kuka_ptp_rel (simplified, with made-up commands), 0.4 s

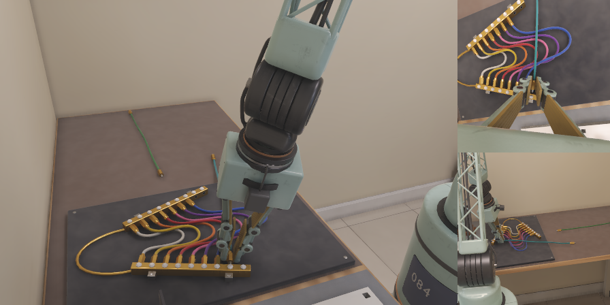R joints 5 25 139 -55 15 160, 553 -117 41, 11 -22 -97, -92 34 -19, 11. Torso joints 7. Base. Camera 751 384 547, -31 -82 -48, -94 34 2

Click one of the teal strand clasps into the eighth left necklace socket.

PTP_REL {A1 -1.34, A2 0.12, A3 -0.38, A4 1.81, A5 0.16, A6 -0.38}
GRIP(0.0)
